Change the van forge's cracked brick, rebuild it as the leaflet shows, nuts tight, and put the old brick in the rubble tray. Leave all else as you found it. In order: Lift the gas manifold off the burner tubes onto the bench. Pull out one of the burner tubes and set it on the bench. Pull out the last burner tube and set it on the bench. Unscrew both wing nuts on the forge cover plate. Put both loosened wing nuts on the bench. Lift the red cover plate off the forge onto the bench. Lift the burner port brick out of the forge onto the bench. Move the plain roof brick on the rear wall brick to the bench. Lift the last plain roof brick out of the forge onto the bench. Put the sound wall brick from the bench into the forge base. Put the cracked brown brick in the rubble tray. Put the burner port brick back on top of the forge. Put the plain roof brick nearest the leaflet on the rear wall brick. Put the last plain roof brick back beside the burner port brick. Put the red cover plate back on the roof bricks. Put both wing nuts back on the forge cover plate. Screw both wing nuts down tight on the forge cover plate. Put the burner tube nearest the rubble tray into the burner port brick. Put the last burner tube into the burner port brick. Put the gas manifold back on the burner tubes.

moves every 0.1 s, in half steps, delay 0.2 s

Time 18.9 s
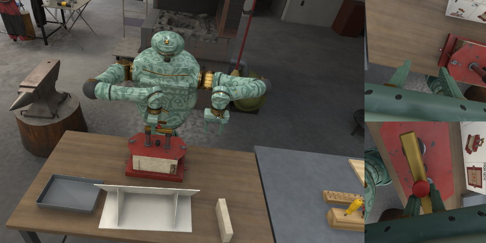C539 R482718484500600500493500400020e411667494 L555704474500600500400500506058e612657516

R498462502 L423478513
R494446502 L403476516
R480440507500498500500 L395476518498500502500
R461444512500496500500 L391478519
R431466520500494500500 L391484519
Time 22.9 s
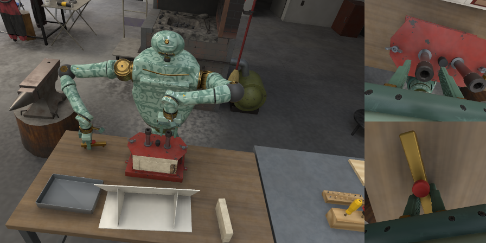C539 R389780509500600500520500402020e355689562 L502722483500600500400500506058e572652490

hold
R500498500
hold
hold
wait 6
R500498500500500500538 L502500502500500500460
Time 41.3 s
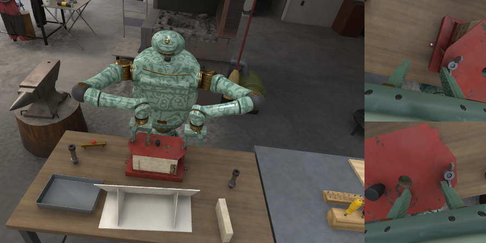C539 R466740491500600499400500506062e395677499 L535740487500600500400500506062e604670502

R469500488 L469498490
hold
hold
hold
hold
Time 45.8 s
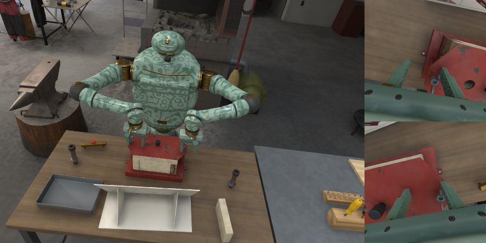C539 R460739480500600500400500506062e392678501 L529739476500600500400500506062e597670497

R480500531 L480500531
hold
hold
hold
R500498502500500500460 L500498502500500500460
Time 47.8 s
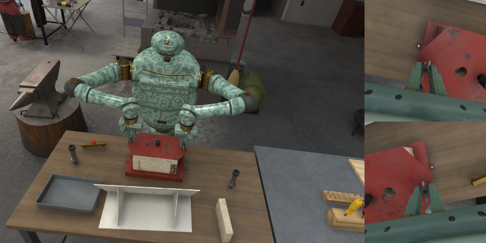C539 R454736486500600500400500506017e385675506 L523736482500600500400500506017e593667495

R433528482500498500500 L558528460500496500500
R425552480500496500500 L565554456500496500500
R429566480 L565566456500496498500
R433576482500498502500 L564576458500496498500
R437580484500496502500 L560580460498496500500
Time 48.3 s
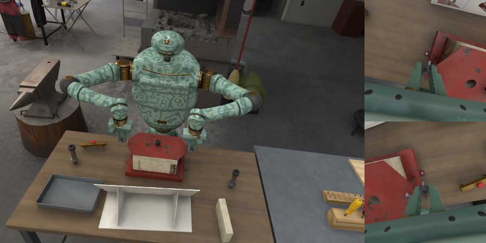C539 R440739482501600500400501504017e375679514 L535738474499600500400499503017e601670500

R445582485 L554586465498496500500
R451588487498498500500 L548588469
R461592488 L542592473
R469592492 L535594478498498500500
R482580495 L523586485
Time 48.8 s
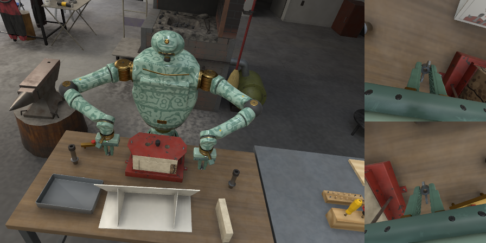C539 R425761478500600501400500501017e370691522 L550760464500600501400500500017e606683503

R492564498 L512570491
R498544500 L504548498
R500526502 L500528500
R502510502 L498512500
hold
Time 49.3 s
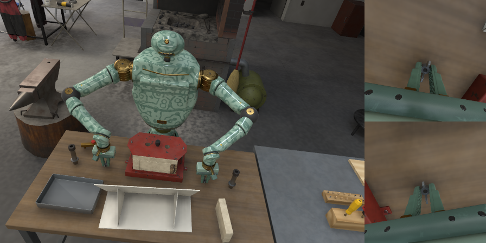C539 R420780477500600500400500501017e371700524 L556780460500600500400500499017e604694503

hold
R500500500 L500500500
hold
hold
hold
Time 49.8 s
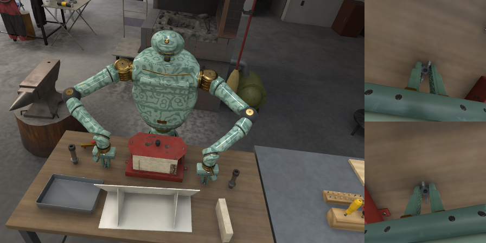C539 R420781477500600500400500501017e371701524 L556781460500600500400500499017e604694503

L500500500
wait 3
R500500500500500500540 L500500500500500500533
R500500500500500500540
R500498500500500500540
R500498502500500500535 L500498502
hold
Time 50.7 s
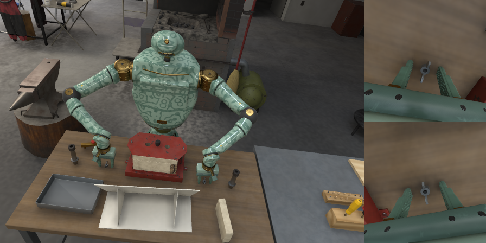C539 R420781477500600500400500501058e371701524 L556781460500600500400500499050e604695503

hold
hold
R500486500 L498484502
R500464500 L498462502
R502446500 L496434502
R502444502500498500500 L492410504
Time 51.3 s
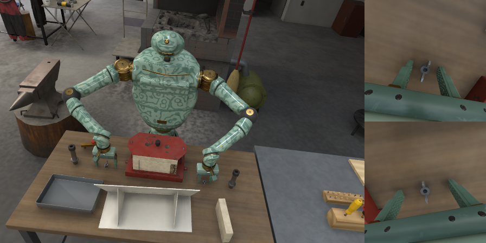C539 R420780477500600500400500501092e371701524 L556780460500600500400500499050e604694503

R500458502 L482396505
L473394510
R500496500 L457400515
L445406521
L431416526502502500500
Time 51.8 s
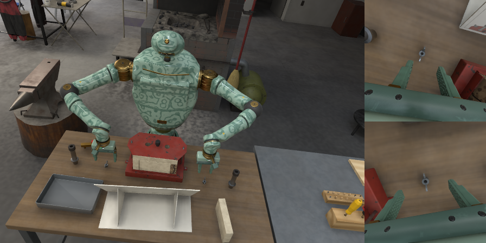C539 R420769477500600500400500500092e369696525 L552757461500600499400500499050e607683504

L422424529
L412436531500504500500
L408446534
L404454536500504500500
L400462536
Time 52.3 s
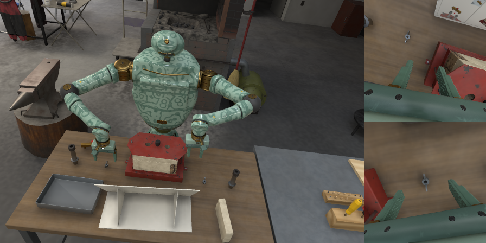C539 R420769477500600500400500500092e369696524 L534736468500600500400500501050e599671498

L398472538
L398480538502502502500
L396490538500504502500
L396498538
L414506531500504500500
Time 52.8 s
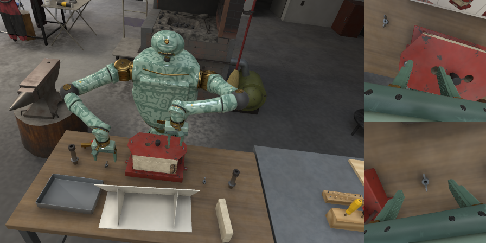C539 R420769477500600500400500500092e369696524 L508727477500600500400500503050e578661489

L437514524
L467514514
L488508505
hold
hold
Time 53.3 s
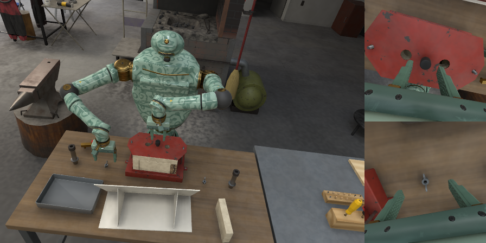C539 R420770477500600500400500500092e369696524 L489729484501600500400501505050e559660485

hold
hold
L502522504500500502500
L502544504
L502550502500500502500
L500542500
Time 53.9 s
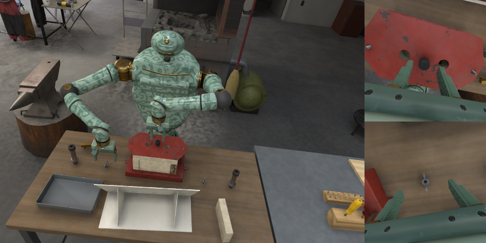C539 R420769477500600500400500500092e369696524 L489731484500600500400500505050e559662485

L500524500
L500508502
L500500502
hold
L500498500500500500460
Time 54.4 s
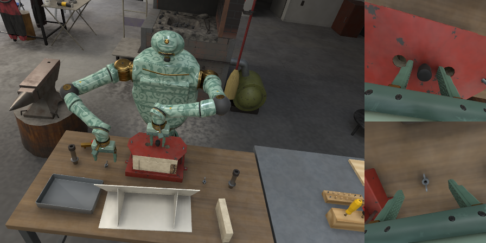C539 R420769477500600500400500500092e369696524 L489740484499600501400499505050e559668484

L500498500500500500460
L500500502500500500460
L500500502500500500490
L500500502500500500490
L500500502500500500490
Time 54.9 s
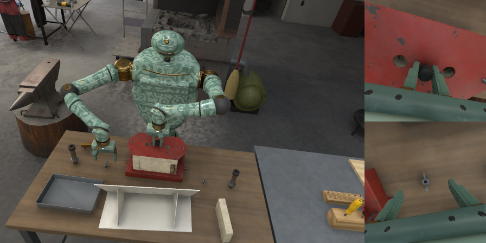C539 R420769477500600500400500500092e369696524 L489740484499600501400499505025e559668484

L500498502
L500490502
R500494502 L500478502
R502474502 L500456502
R504448502 L504438502
R514422505 L524430503
R526408506500502500500 L550438505
R545406507 L581454507
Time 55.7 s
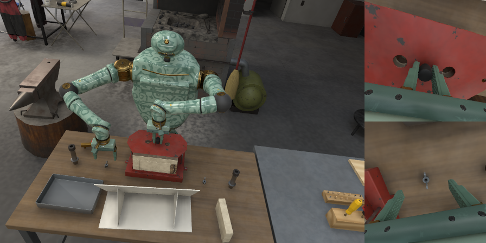C539 R420764477500600500400500500092e369693524 L489734485499600501400499505025e560663485

R561414508 L601468508e600496526
R577426509 L611478509e608504534
R587438511502502500500 L613486509
R595454512 L613490511
R599466514500504500500 L615494511
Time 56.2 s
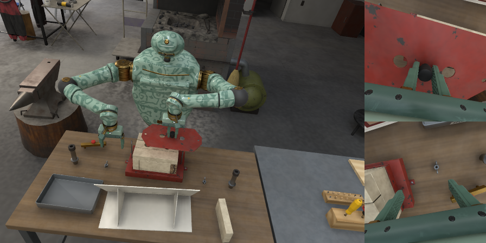C539 R435740478500600500400500501092e375680515 L513724486499600500400499506025e587659494

R603478514 L613500511500498498500
R605488514 L613502509
R605496514500502498500 L611506509
R605502514 L613510511
R605510514500502498500 L613516511
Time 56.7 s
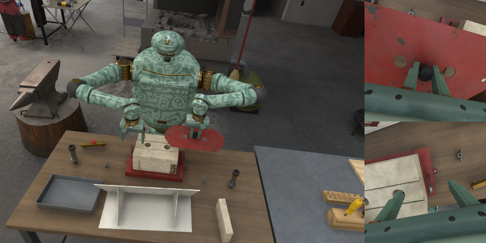C539 R459734481499600500400499503092e390675502 L539725489499600500400499506025e608663508

R601516512500502500500e590508467 L611520511
R579518509500502500500e577518475 L607528510
R555518507e547516487 L597538510
R526512504 L571550508
L544560505
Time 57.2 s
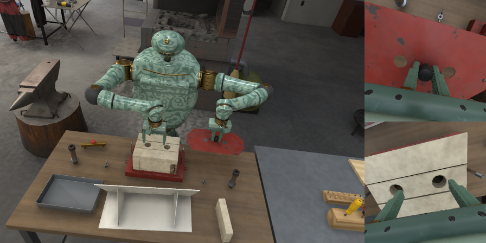C539 R485737484499600500400499506092e414675492 L568731491499600499400499506025e626674534

L520572505
L506580504
L500584502
L500582502
L500582504
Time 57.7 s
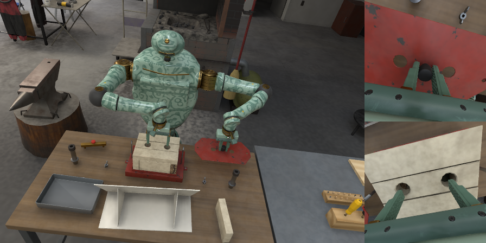C539 R489738484500600500400500506092e417676491 L579750492499600499400499505025e629680541

L500580504
L500574504
L500562502
L500540502
L498520502500502498500e493502482
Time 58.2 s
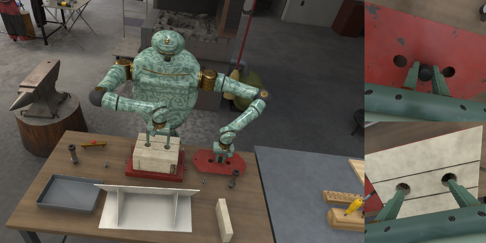C539 R489738484500600500400500506092e417676491 L579773491499600499400499504025e627685535

L498506504
L498502504
hold
hold
hold
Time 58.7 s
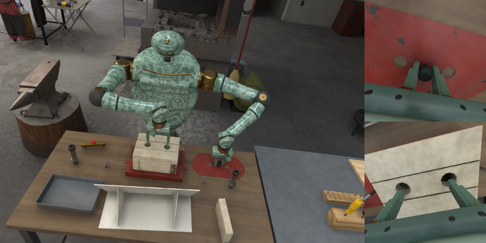C539 R489738484500600500400500506092e417676491 L579779491499600499400499505025e625686532

hold
R498500502
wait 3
R500518500500502500500
R500536498
R500540498498502500500
R500532500
R500520502
